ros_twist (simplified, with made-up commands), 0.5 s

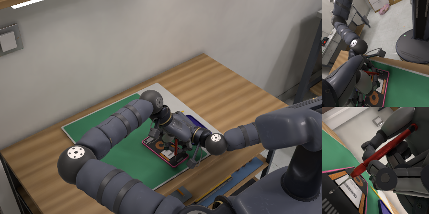R 608 68 836, 73 25 -64, 46 51 73, 0, tips 35 65 102, 21 42 64, 5 40 64, -10 38 59, -22 38 55. L 474 76 852, 8 8 -99, 42 90 11, 0, tips 17 -37 106, 19 -57 108, 6 -44 65, -10 -43 57, -22 -41 52. Base. Camera -283 470 1796, 69 -31 -66, -39 -92 2

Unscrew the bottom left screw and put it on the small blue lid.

right_twist: {linear: {x: 0.000, y: 0.000, z: 0.000}, angular: {x: 0.00, y: 0.00, z: 0.00}}
right_gripper: {position: 0.000}
right_thumb: {thumb_x: 0.000, thumb_y: 0.000, thumb_z: 0.000}
right_index: {index_x: 0.000, index_y: 0.000, index_z: 0.000}
right_middle: {middle_x: 0.000, middle_y: 0.000, middle_z: 0.000}
right_ring: {ring_x: 0.000, ring_y: 0.000, ring_z: 0.000}
right_little: {little_x: 0.000, little_y: 0.000, little_z: 0.000}
left_twist: {linear: {x: 0.000, y: 0.000, z: -0.002}, angular: {x: 0.00, y: 0.00, z: 0.21}}
left_gripper: {position: 0.000}
left_thumb: {thumb_x: 0.000, thumb_y: 0.002, thumb_z: 0.002}
left_index: {index_x: 0.000, index_y: 0.000, index_z: 0.000}
left_middle: {middle_x: 0.000, middle_y: 0.000, middle_z: 0.003}
left_ring: {ring_x: 0.000, ring_y: 0.002, ring_z: 0.003}
left_little: {little_x: 0.001, little_y: 0.002, little_z: 0.002}
cmd_vel: {linear: {x: 0.000, y: 0.000}, angular: {z: 0.000}}
